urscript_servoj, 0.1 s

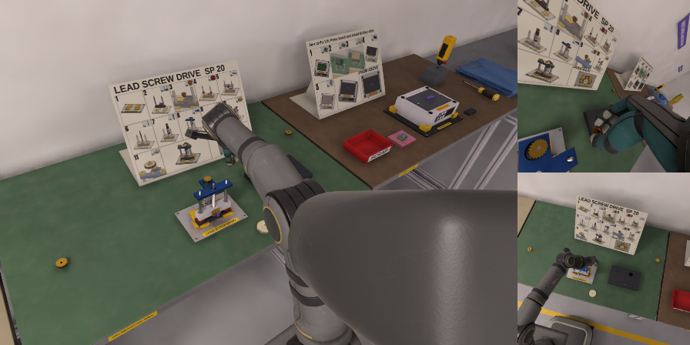R joints -4 21 -15 84 -27 53 60, 557 -140 175, 0 0 -100, 54 -84 0, 11, tips 13 27 104, 20 50 105, 5 50 105. Torso joints 497. Base. Camera -46 283 788, 57 -49 -66, -59 -80 9
servoj([-0.0734, 0.3596, -0.2665, 1.4575, -0.4723, 0.9303, 1.0480])
rq_move(221)
set_thumb([0.013, 0.027, 0.104])
set_index([0.020, 0.050, 0.105])
set_middle([0.005, 0.050, 0.105])
set_torso([0.497])
set_base([0.000, 0.000, 0.0000])

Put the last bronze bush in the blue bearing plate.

servoj([-0.2257, 0.2946, -0.2579, 1.5554, -0.5626, 1.0174, 1.2597])
rq_move(255)
set_thumb([0.014, 0.035, 0.102])
set_index([0.019, 0.046, 0.104])
set_middle([0.005, 0.046, 0.104])
set_base([0.000, 0.000, 0.0001])
